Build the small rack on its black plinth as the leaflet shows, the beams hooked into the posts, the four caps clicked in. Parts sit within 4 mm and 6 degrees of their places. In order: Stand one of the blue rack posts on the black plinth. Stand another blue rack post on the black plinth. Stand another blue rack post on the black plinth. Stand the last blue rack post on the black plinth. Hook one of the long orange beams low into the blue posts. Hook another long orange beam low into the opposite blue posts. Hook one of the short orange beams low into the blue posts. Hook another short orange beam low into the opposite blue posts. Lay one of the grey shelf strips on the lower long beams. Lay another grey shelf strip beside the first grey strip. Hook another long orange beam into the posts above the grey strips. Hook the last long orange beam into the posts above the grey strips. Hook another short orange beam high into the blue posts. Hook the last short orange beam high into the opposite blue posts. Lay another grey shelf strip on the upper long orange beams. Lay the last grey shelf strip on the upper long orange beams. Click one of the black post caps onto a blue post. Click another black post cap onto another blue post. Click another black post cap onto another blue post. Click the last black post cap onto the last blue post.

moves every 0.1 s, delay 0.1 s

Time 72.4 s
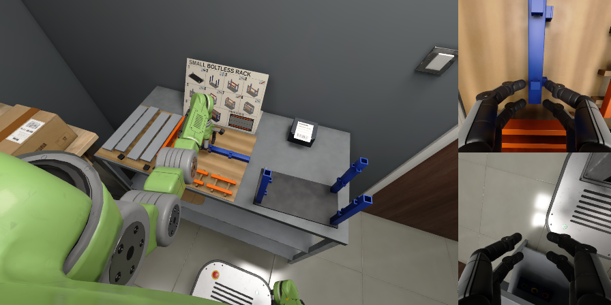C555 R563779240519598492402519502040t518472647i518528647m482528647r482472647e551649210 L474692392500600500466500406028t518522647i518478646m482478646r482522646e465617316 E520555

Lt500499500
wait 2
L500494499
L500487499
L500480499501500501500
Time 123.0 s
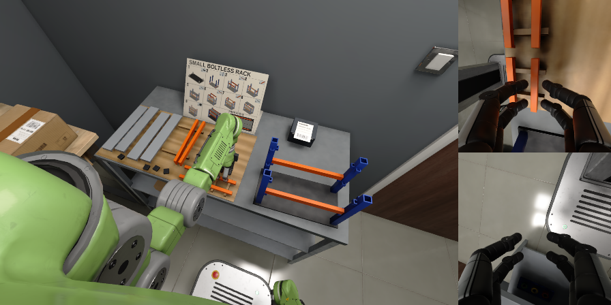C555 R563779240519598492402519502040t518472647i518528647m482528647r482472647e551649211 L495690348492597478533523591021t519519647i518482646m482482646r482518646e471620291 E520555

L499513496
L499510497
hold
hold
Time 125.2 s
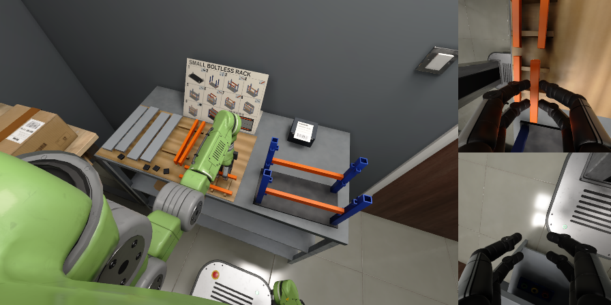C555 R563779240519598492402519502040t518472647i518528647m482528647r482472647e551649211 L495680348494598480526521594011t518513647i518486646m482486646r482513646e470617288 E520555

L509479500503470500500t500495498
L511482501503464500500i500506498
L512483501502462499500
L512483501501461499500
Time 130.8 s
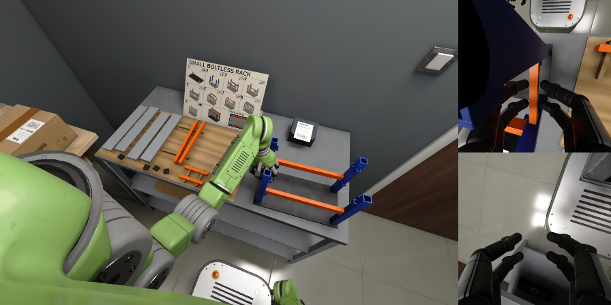C555 R563779240519598492402519502040t518472647i518528647m482528647r482472647e551649211 L536674342523597493407524528021t518518646i518481647m482481646r482517646e478631285 E520555

hold
L499498499r500502501
L499492499
L499484499
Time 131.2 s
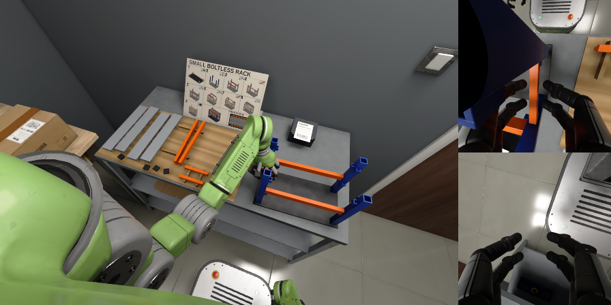C555 R563779240519598492402519502040t518472647i518528647m482528647r482472647e551649211 L535673342523597493407524528025t518521646i518479647m482479647r482520647e478631285 E520555

L500473499
L500463499
L500453499
Re499500500 L500448500e505466507
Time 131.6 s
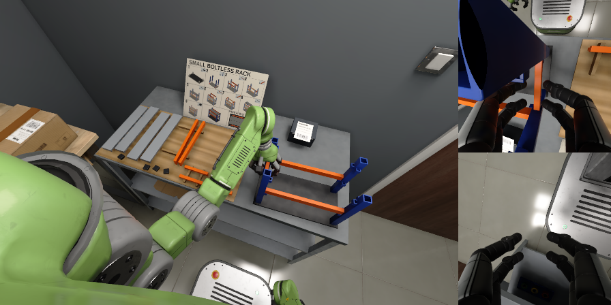C555 R563779240519598492402519502040t518472647i518528647m482528647r482472647e551649211 L535660342523597494407524528025t518521646i518479647m482479647r482521647e479624287 E520555

Re499500500 L500449500e503458505
Re500499500 L498454499t500498500i500502500m500502500r500498500e501458502
L495463499499497501500t500497499i500506498m500505498r500495498e500467502
Re500500501 L491474500498492503500t500499500i500502500m500501500r500499500e499476501
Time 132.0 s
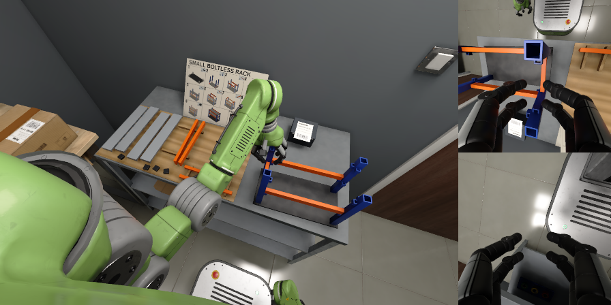C555 R563779240519598492402519502040t518472647i518528647m482528647r482472647e551648211 L535639342523597494407524528024t518520646i518480647m482480647r482520647e480608288 E520555

L484496501496485505500t500498500i500505499m500504499r500496499
L476517502494478507500t500501501i500498501m500499501r500501501
L467531501493470509500
L462539500492464511500m500498501e486514491
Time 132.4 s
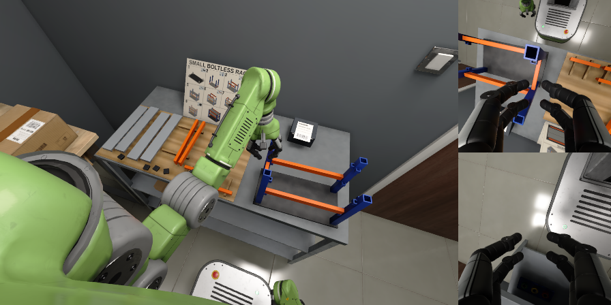C555 R563779240519598492402519502040t518472647i518528647m482528647r482472647e551649211 L527640343516598492401516500019t518518646i518483646m482483646r482517646e477609287 E520555

L459543499492461513500e486513491
L458543498493460514500r500501500e487512492
L460541497495461514500e488511491
L462538495496462513500e489511492
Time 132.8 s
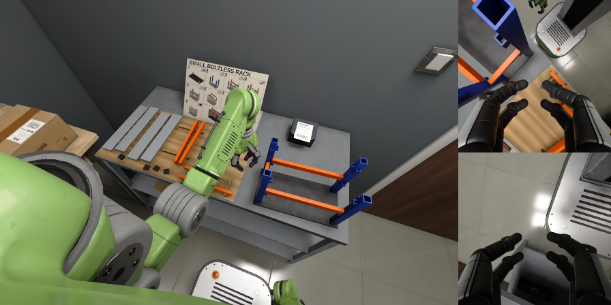C555 R563779240519598492402519502040t518472647i518528647m482528647r482472647e551649211 L509659342504599486418495443022t518519647i518481647m482481647r482519647e471614283 E520555

L466535494496465512500e491510494
L470531494497470511500
L477527494498477509500
L484523495499484507500
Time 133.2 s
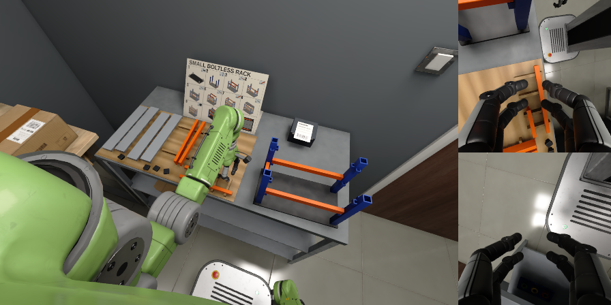C555 R563779240519598492402519502040t518472647i518528647m482528647r482472647e551649211 L494674340495598480457480412022t518519647i518481647m482481647r482519647e468620281 E520555

L491517496500492504500
L497512497
L500506497
hold
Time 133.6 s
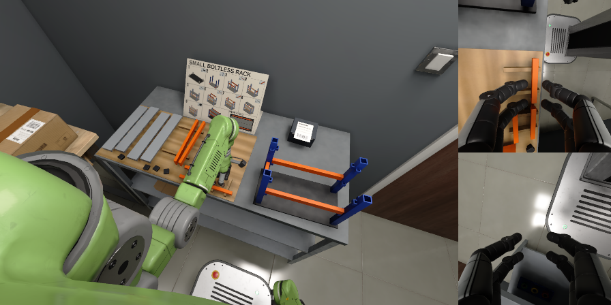C555 R563779240519598492402519502040t518472647i518528647m482528647r482472647e551649211 L491682338492597479467477408022t518519647i518481647m482481647r482519647e467623280 E520555

hold
hold
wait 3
L498506498
L497513497
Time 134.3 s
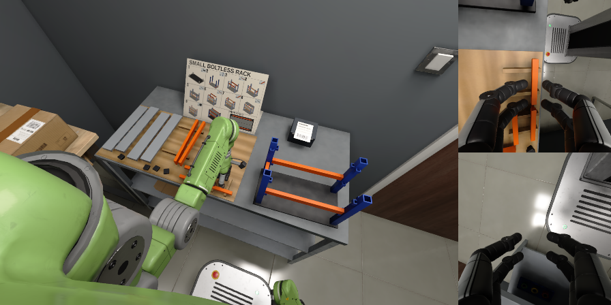C555 R563779240519598492402519502040t518472647i518528647m482528647r482472647e551649211 L491682338492597479467478408022t518519647i518481647m482481647r482519647e467624280 E520555

L497517496
L498518496
L498517496
L498515496
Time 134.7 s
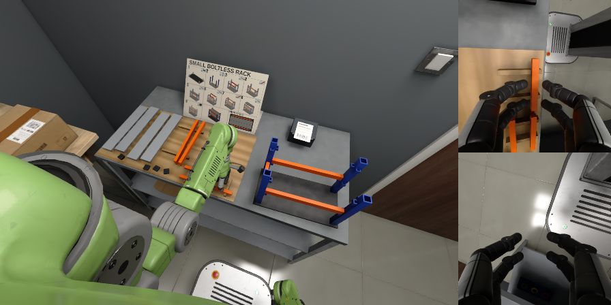C555 R563779240519598492402519502040t518472647i518528647m482528647r482472647e551649211 L490690337492597479467477408022t518519647i518481647m482481647r482519647e466628278 E520555

L499512496
L499510496
hold
hold
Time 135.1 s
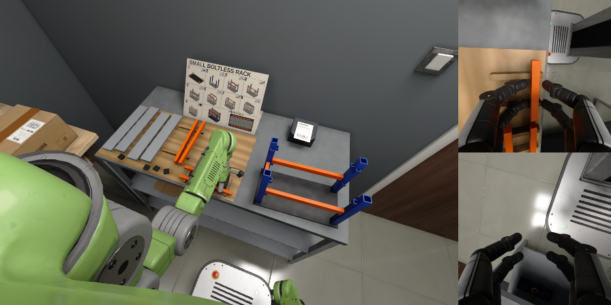C555 R563779240519598492402519502040t518472647i518528647m482528647r482472647e551649211 L490695336492597479467478408022t518519647i518481647m482481647r482519647e466630277 E520555

hold
Lt500497500i500503500m500503500r500497500
Lt500495500i500505500m500505500r500495500
Lt500495500
Lt500495500i500505500m500505500r500495500
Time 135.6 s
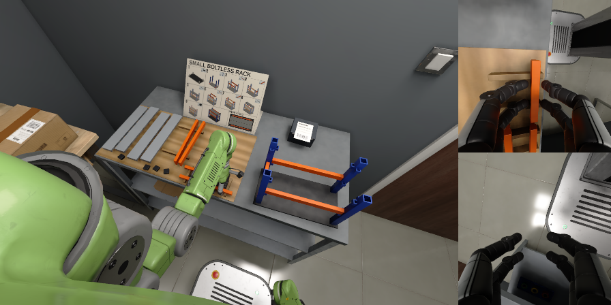C555 R563779240519598492402519502040t518472647i518528647m482528647r482472647e551649211 L490695336493598479467478408016t518516647i518484647m482484647r482516647e466630277 E520555

Lt500495500i500505500m500505500r500495500
Lt500499500i500501500m500501500r500495500
Lt500497498i500505498m500505498r500495498
Lt500495497i500508496m500508496r500493496
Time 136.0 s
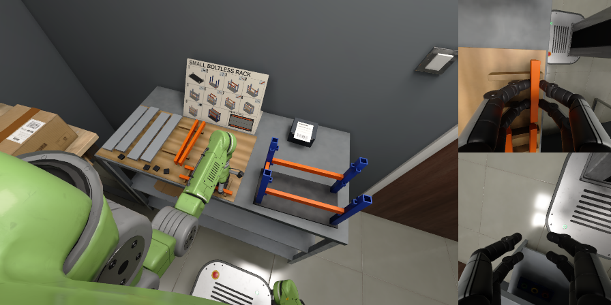C555 R563779240519598492402519502040t518472647i518528647m482528647r482472647e551649211 L490695336492598479467478408012t518514647i518485647m482485647r482513647e466630277 E520555

Lr500494497
L500495500i500507497
L500488500
L500481499m500507498
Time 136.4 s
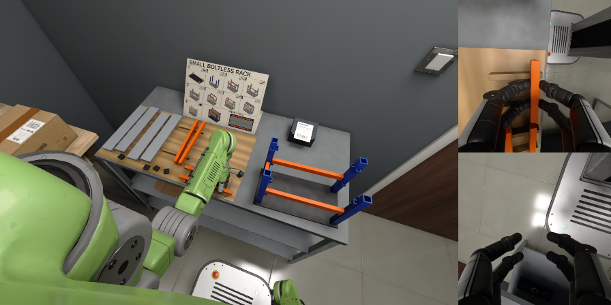C555 R563779240519598492402519502040t518472647i518528647m482528647r482472647e551649211 L490692336492597479467478408010t518513646i518486646m482487646r482513646e466629277 E520555

L500475499500501500500t500497499i500506498m500506498r500495498
Re500500499 L500468501500503499500i500505498m500505498r500496498e501481503
L501463504500508498500i500506498m500506498r500495498
L503462509500518496500t500496499m500507498
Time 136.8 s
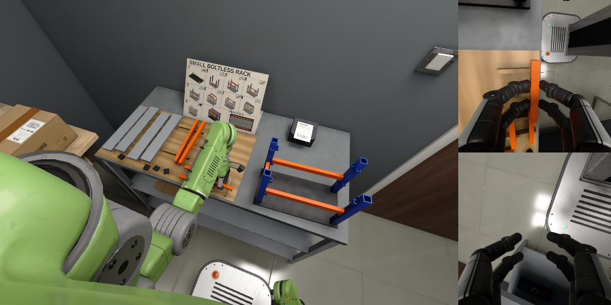C555 R563779240519598492402519502040t518472647i518528647m482528647r482472647e551649211 L490679337493598480461479410011t518513646i518486646m482486647r482513646e466622278 E520555

L506463514501527493500i500507498r500494498
L508463518502534492500
L510465520502539492500m500507497
L511467521503540492500e507482515
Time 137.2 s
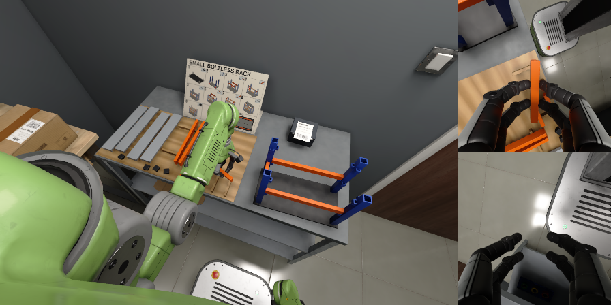C555 R563779240519598492402519502040t518472647i518528647m482528647r482472647e551649211 L494663344496599485421488439010t518513647i518486647m482487647r482513646e468612283 E520555

L511470521503539492500e506487515
L512474520503538493500e507489515
L514478519504538494500e507490515
L515481519505537495500
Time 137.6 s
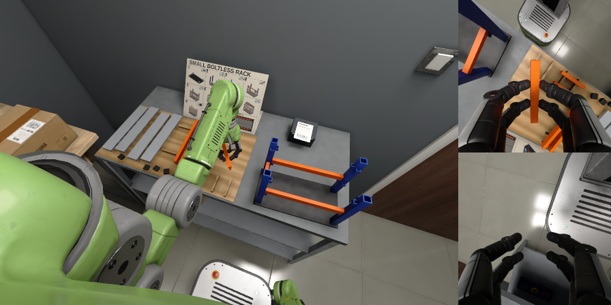C555 R563779240519598492402519502040t518472647i518528647m482528647r482472647e551649211 L499652354500600492400499493010t518513647i518486647m482487646r482513646e471607289 E520555

L515483518505536495500
L516486517505535496500
L517488517505534497500
L515491515505529497500
